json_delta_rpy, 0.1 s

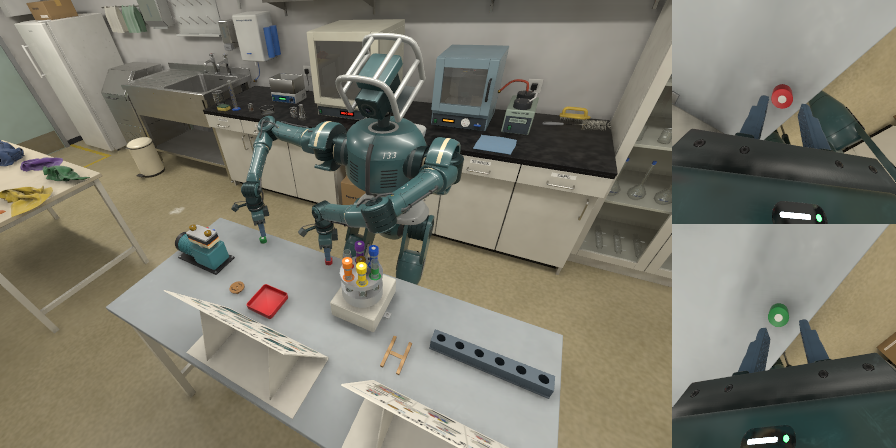R 254 -464 57, 0 0 -100, -69 -72 0, 41. L 250 -134 48, 1 1 -100, -87 -50 -1, 41. Base. Camera 1011 416 943, -65 -43 -63, -49 87 -8

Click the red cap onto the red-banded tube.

{"right": {"position": {"x": -0.3, "y": -0.4, "z": -0.8}}}
